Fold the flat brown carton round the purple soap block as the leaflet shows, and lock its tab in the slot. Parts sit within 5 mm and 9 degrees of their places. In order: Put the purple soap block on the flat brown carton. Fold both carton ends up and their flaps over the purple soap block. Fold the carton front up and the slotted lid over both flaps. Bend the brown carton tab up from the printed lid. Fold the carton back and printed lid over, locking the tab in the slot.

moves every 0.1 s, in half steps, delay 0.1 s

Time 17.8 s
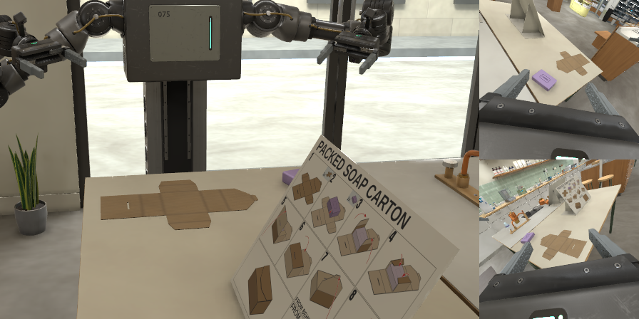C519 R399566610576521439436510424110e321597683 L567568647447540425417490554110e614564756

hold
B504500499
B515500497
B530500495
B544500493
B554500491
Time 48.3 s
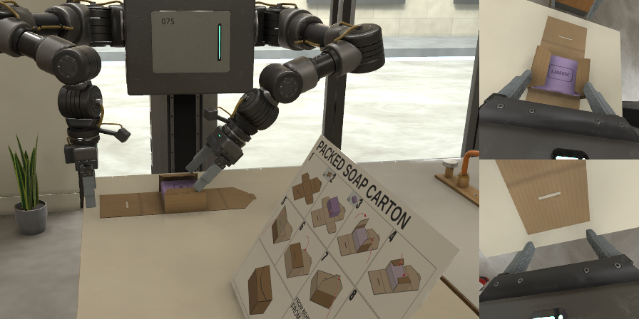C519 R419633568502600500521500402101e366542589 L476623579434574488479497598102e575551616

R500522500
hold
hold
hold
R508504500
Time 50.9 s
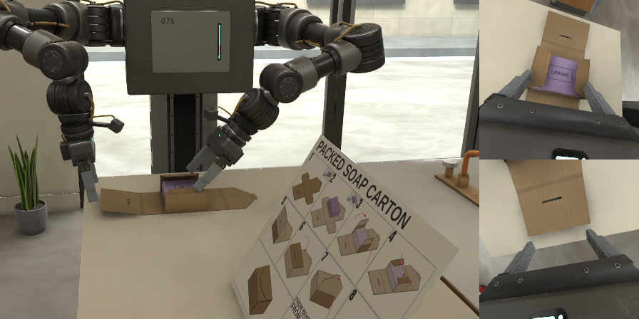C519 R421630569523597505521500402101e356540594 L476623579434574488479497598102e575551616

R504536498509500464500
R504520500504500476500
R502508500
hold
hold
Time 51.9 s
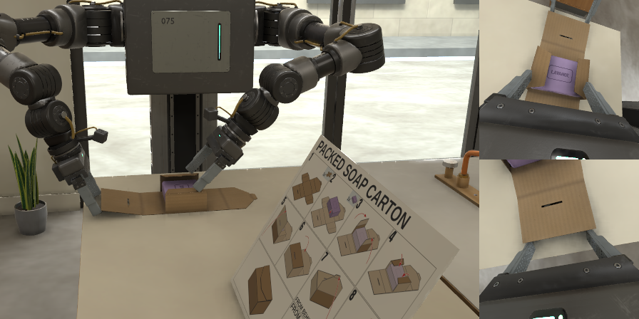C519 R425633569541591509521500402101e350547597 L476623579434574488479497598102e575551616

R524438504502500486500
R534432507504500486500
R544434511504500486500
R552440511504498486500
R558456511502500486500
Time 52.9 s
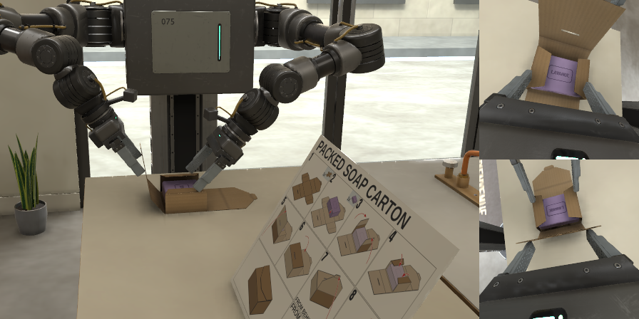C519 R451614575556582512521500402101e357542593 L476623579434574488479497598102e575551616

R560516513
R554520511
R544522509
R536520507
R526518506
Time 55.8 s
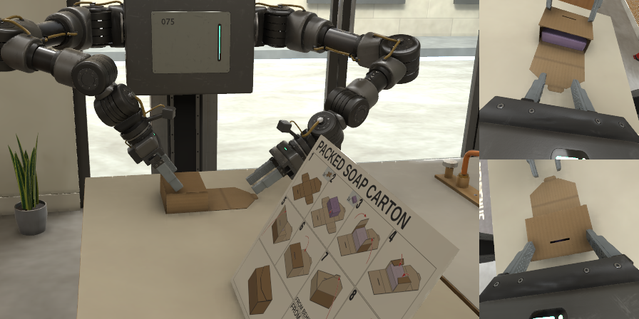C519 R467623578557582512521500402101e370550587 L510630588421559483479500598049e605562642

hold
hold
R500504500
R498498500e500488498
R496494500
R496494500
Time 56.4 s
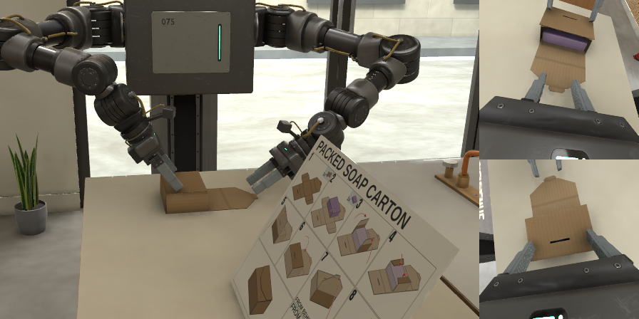C519 R467622578556582512521500402101e370548587 L510630587421559483479500598049e604561642

R496498500
hold
R500504500
R500506500
R502512500
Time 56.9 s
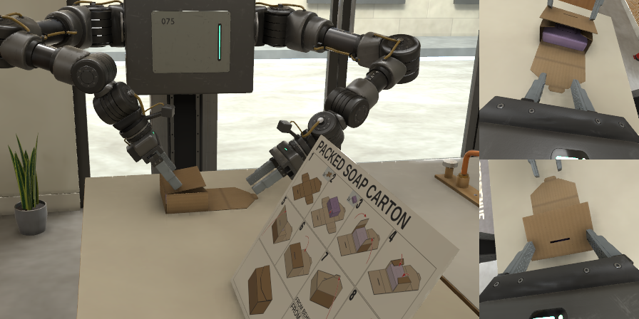C519 R467622578556582512521500402101e370548587 L510630587421559483479500598049e604561642

R502516500
hold
R500512500
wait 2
L502514498500500500496
L504526498
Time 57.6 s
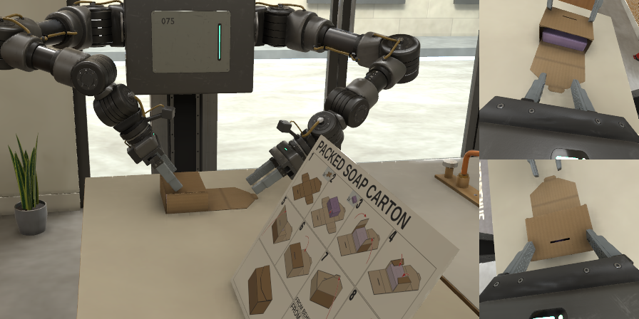C519 R467623578557582512521500402101e370549587 L510630587421559483479500598049e604562642

L502528500
L500520500
hold
L500504498
L500504498502500500482
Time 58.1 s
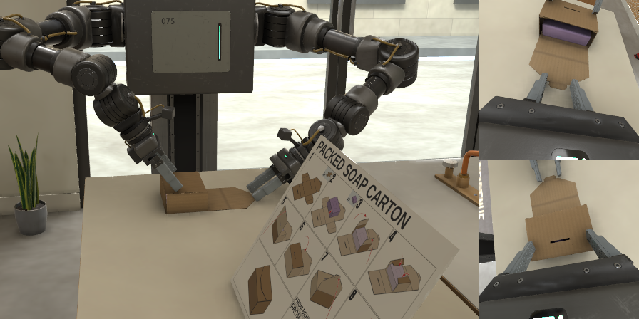C519 R467623578557582512521500402101e370549587 L510635587421559483479500598045e604564641

hold
hold
hold
L498498498502500492500
L496484498506500476490e483450468
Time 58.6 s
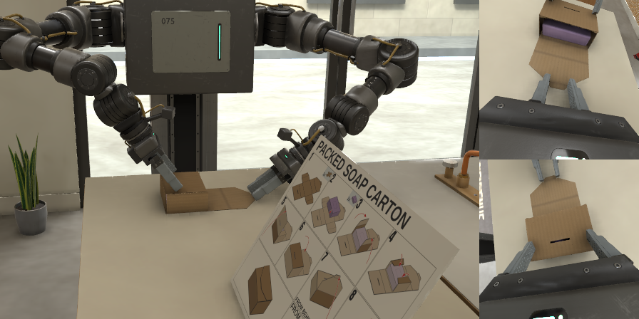C519 R467623578557582512521500402101e370549587 L510635587422560483479500598035e603564641

L494472498509500464500
L492468498509502462500
L490472498509502462500
L488472498509502462500
L486472496509502462500
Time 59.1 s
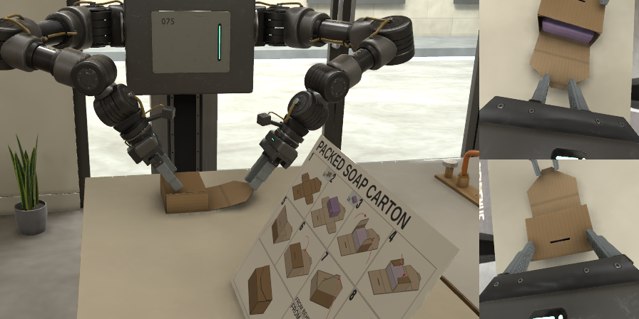C519 R467623578557582512521500402101e370549587 L509627587447584488478500598035e593545629

L486474496509502462500
L484474496509502460500
L482476496509502460500
L480478496509502462500
L478478496509502462500
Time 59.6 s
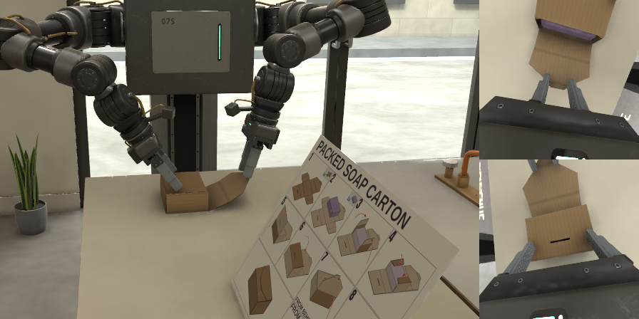C519 R467623578557581512521500402101e370549587 L505620586479598495478500598035e570528616

L478480496509502460500
L476480496509502460500
L478486496506502470500
L486494498502502486500
hold
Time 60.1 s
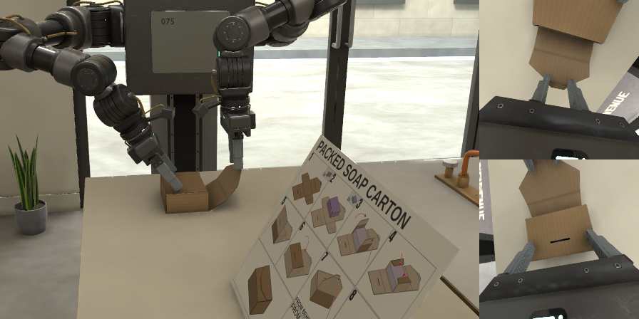C519 R467623578557581512521500402101e370549587 L501616585507600502478500598035e545520611

L500502500500502500500
hold
hold
hold
L500502500500502500512
hold
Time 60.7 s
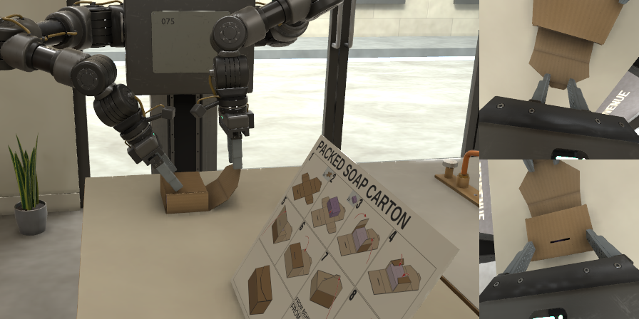C519 R467623578557581512521500402101e370549587 L501616585507600502478500598035e545520610

hold
hold
hold
hold
hold
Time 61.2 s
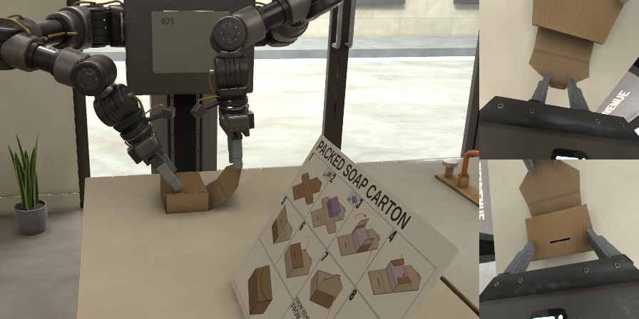C519 R467623578557581512521500402101e370549587 L501616585507600502478500598047e545520610

L500500498
L504500498500496502500
L510500500502486504500
L516498502504476508500
L522496504506468510500
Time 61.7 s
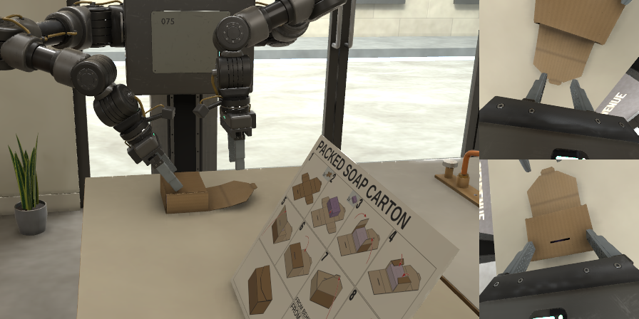C519 R467623578557581512521500402101e370549587 L503616586504600503470498595047e549521611

L524498504506464510500e552504511
L524502504506462510500
L522506504504462510500
L516508502504462512500
L512510502506464512475
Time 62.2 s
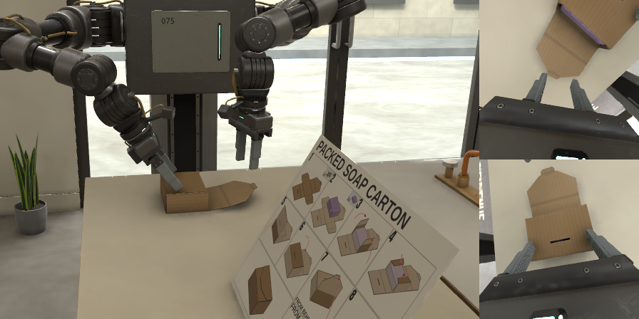C519 R467623578557581512521500402101e370549587 L508616587494600506444491582047e559523613

L508508500506464512500
L506508500506464510500
L506508500506462510500
L506510502506462510500
L506512500504462510500
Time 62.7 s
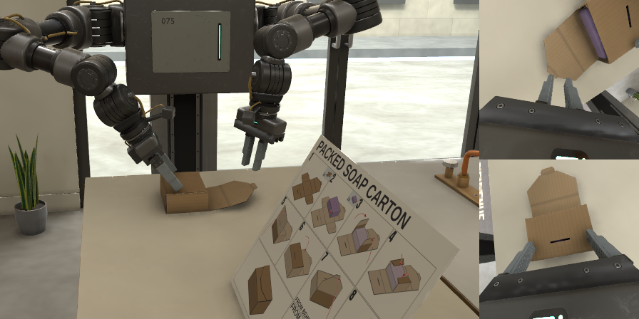C519 R467623578557581512521500402101e370549587 L510618588481598507419480555022e572531616

L506512500504464510500
L506512500504462512500
L506512500506462512500
L506512500506464512500
L506514498504464510500
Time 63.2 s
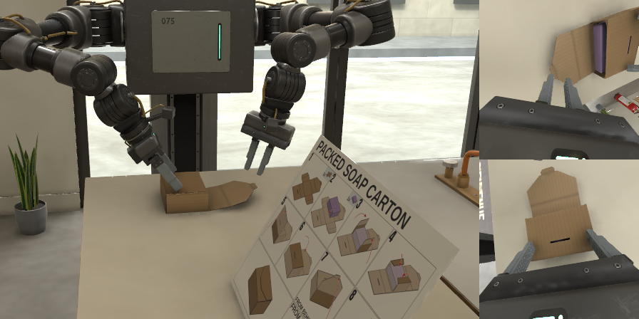C519 R467623578557582512521500402101e370549587 L512621588469595503408470525022e581538620

L504512498504462510500e530520518
L504512500506462510500
L504510498506462512500
L502512496504464512500
L502516498504466510500
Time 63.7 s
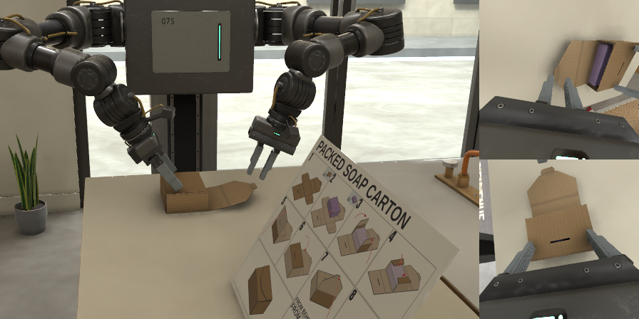C519 R467623578557581512521500402101e370549587 L512624588461592495408461495022e588543624

L498530498504474508500
L490554496
L486556496502496492500
L486534496504500478500
L490510496507500466500
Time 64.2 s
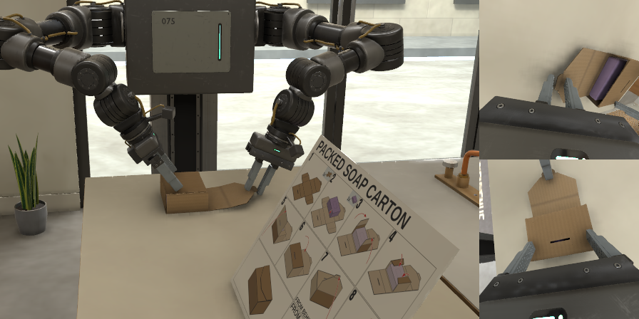C519 R467623578557582512521500402101e370549587 L511634587464593493409464480022e585551622

L492502498509500460500
L492504498509500458500
L490506498509502460500e389462450
L488506498509502460500e385464456
L492504498511500460500e379466464
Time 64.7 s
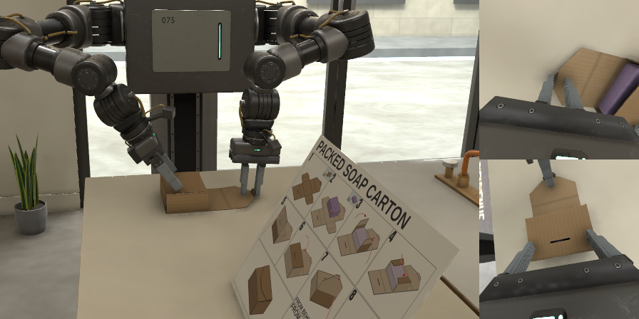C519 R467623578557582512521500402101e370548587 L509635587499600500402499479022e560541610

L494504498509500468500e396474476
L492502496504500482500e434474489
L488504496
L486504496498500504500
L486506496498500512500
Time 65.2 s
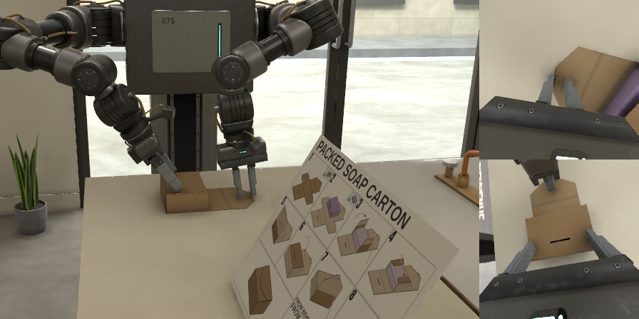C519 R467623578557582512521500402101e370549587 L507635587514599503403514479022e545537607

L490510496496500520500
L492512498496500520500
hold
L494508498
hold
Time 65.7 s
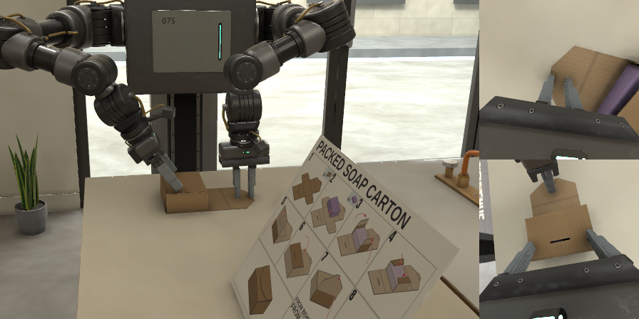C519 R467623578557582512521500402101e370549587 L507636586504600500402504479021e553538608

hold
L498490498500500510500
L502468500498500518500
L512442502496500524500
L522430504494502526478
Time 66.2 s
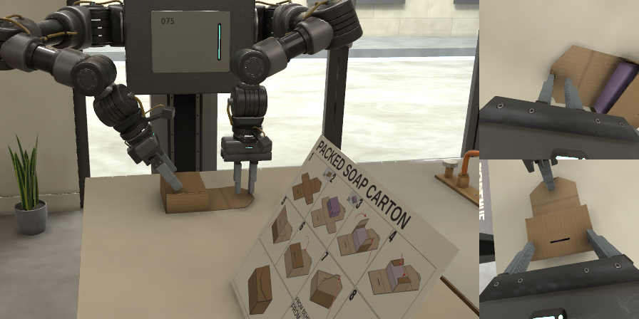C519 R467623578557581512521500402101e370549587 L507630587494600499402494479022e562535611

L544452509496500522500
L560494511498500514500e587502543
L546544507500500510500e560532527
L518574502498500510500e530554510
L490564498498500510500
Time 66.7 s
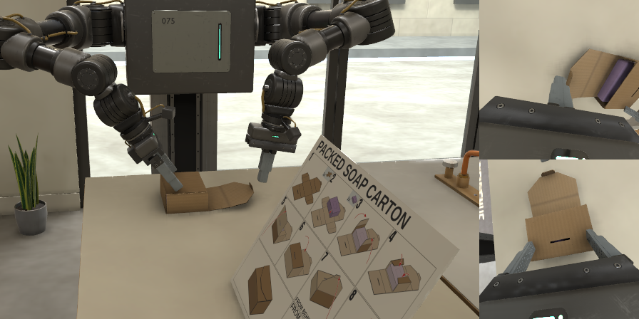C519 R467623578557582512521500402101e370549587 L517631589480598496404480479000e580539619

L474530494498500510500
L470496492496500520500
L472472492494500530500
L470448492493500532500
L460434489494500528500
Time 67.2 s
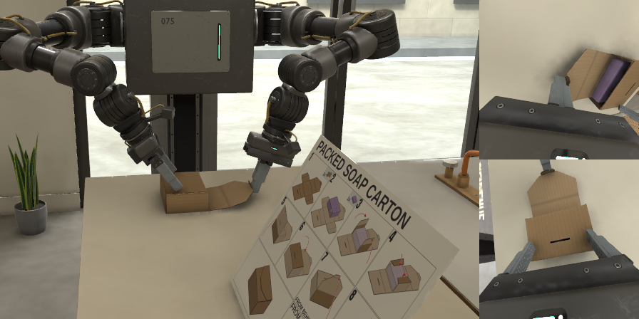C519 R467623578556582512521500402101e370549587 L510630587462592492410461481000e586544623

L442432487496500522500
L430440485496500516500
L424450483498500514500
L426464481498500514500e466492477
L426482481498500514500
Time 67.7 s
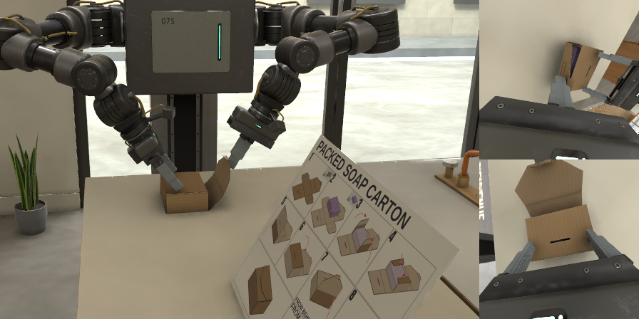C519 R467623578557581512521500402101e370549587 L493615584448585489417447482000e582541621

L426494483498500512500
L428506483
L434514485
L448522487
L464522489
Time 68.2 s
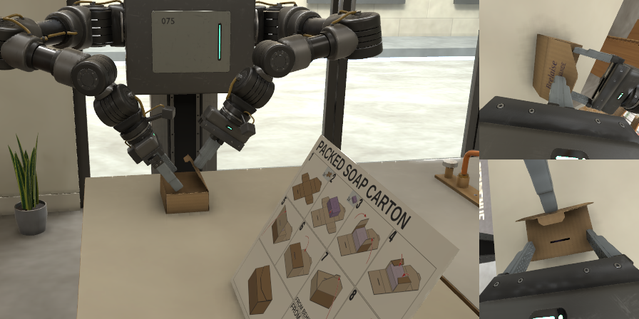C519 R467623578557581512521500402101e370549587 L476617580444582488420443483000e570545614

L478518494
L488514496
L496512498
L502512500
L506510500
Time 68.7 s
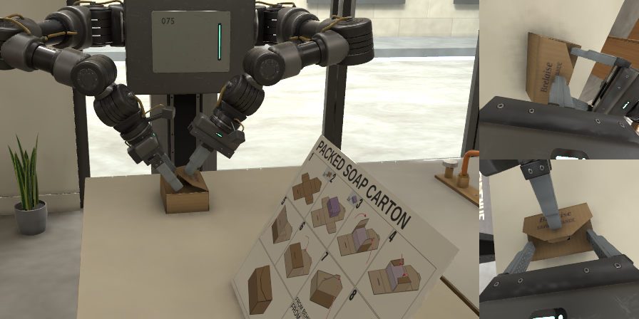C519 R467623578557581512521500402101e370549587 L473620579444582488420442483000e567548612

L506510500
hold
hold
hold
L498500498
hold
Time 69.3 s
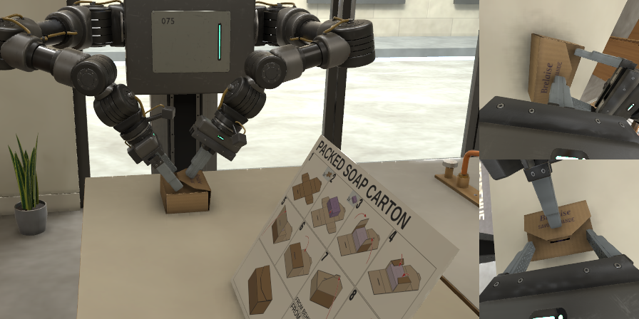C519 R467623578557581512521500402101e370549587 L474621580444582488420442483000e568548613

L496502498
L498504498
hold
L500504498
L500506498
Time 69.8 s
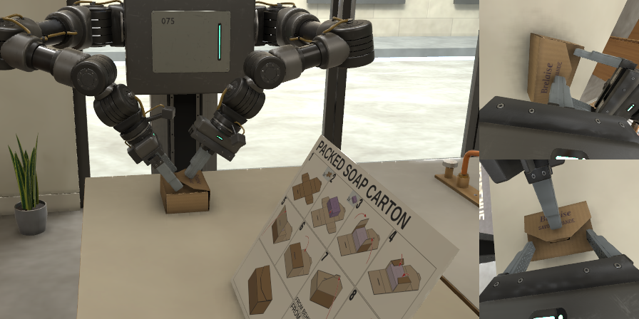C519 R467623578557581512521500402101e370549587 L474621580444582488420442483000e568549612

L498506498
L498506498
L498506498
L498508498
L498512498
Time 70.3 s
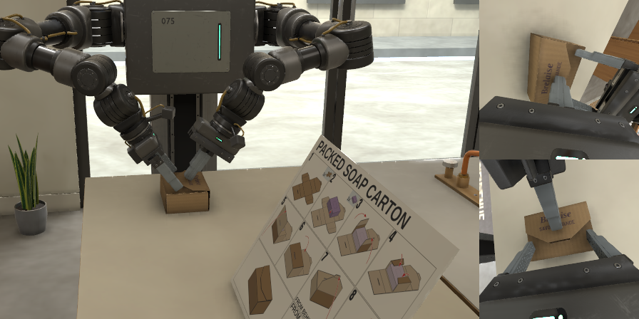C519 R467623578557581512521500402101e370549587 L473623579444582488420442483000e567549612

hold
hold
L502500500
L502494500
L504492500
L504490498
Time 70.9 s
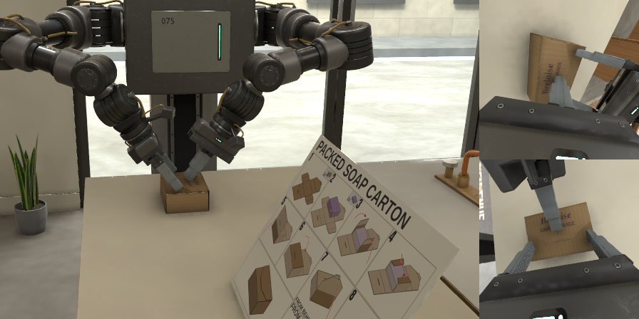C519 R467623578557581512521500402101e370549587 L473622580444582488420442483000e567549612

hold
hold
hold
R498494498 L508486500
R492476498 L518470502
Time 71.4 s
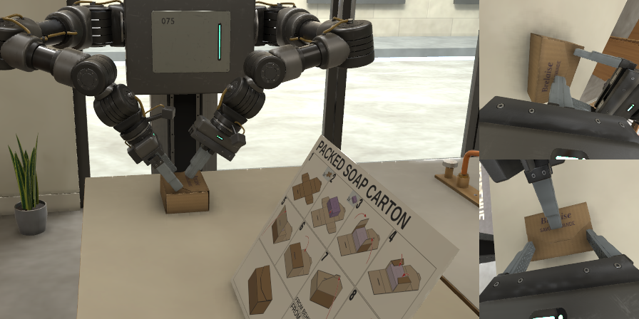C519 R467623578557581512521500402101e370548587 L474621580444582488420443483000e568548613

R472456494500500502500 L542460509500500498500e538460519
R446448489498500504509 L564460517500500496540
R420450483498500506500 L586462521500500496540
R406458478500500506500 L594466522502500494540
R412466481500500506500 L588474519502500494540
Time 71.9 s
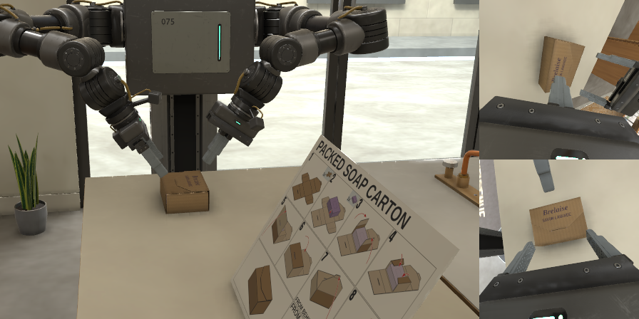C519 R454612575554584511521500402110e359540592 L489611583446583488419444482005e582539621

R430474485 L568480515502500496540
R460486491 L540490509502502498540
L514498502500502498540
L502502498500500498540
L498502500500500500540
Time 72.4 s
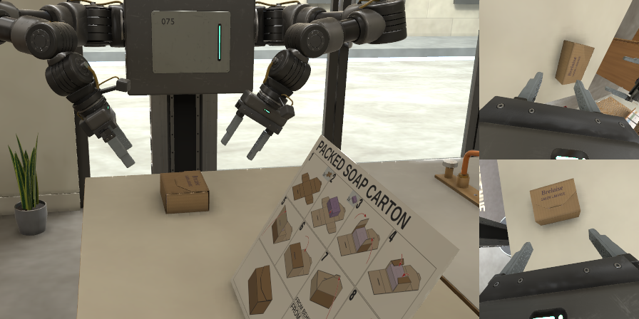C519 R442608573552584511521500402110e352537596 L501608585448585489417447483077e589537626

L500500500
hold
hold
R500500500
hold
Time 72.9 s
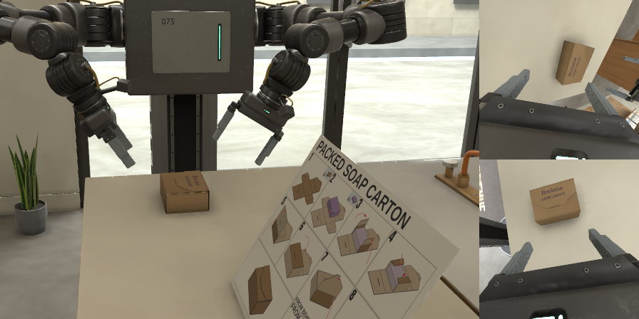C519 R442608573552585511521500402110e353537596 L501608585448585489417447483110e589537626

hold
hold
hold
hold
hold
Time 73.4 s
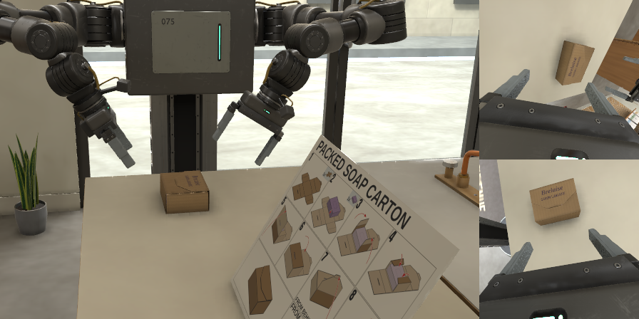C519 R442608573552585511521500402110e353537596 L501608585448585489417447482110e589537626

done
